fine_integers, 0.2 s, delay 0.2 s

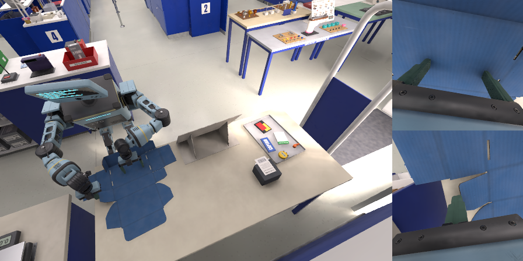R 672 -91 54, 0 -2 -100, -9 100 -2, 0. L 543 127 16, 19 0 -98, -1 100 0, 109. Base. Camera 1247 353 1065, -62 20 -76, 36 93 -5
67163,-9149,5372,1400,-31338,261,0,54261,12728,1629,-148,29505,9,10927,0,0,0

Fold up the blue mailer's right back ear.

66898,-3637,7568,1491,-31261,-660,10,54058,12837,-52,47,29650,-68,10965,-2,18,2
